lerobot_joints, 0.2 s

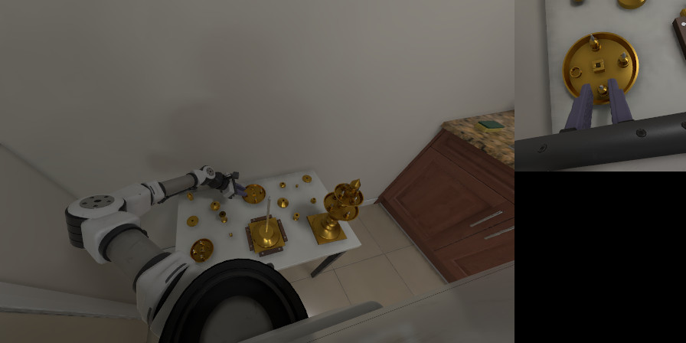R joints -51 89 121 94 44 38 81, 737 -75 50, 1 -67 -74, -100 -1 -1, 21. Torso joints 671. Base. Head -14 48. Camera 246 -19 741, 65 -17 -74, -25 -97 0
{"j1.pos": -51.2, "j2.pos": 88.7, "j3.pos": 121.4, "j4.pos": 93.7, "j5.pos": 43.6, "j6.pos": 37.7, "j7.pos": 80.8, "grip.pos": 19, "t1.pos": 670.7, "forward.pos": 0.0, "left.pos": 0.0, "turn_left.pos": 0.0, "pan.pos": -14.3, "tilt.pos": 48.0}

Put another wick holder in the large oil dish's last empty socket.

{"j1.pos": -46.2, "j2.pos": 94.1, "j3.pos": 122.2, "j4.pos": 96.9, "j5.pos": 45.4, "j6.pos": 34.1, "j7.pos": 71.7, "grip.pos": 25, "t1.pos": 672.3, "forward.pos": 0.0, "left.pos": 0.0, "turn_left.pos": 0.0, "pan.pos": -14.3, "tilt.pos": 48.0}
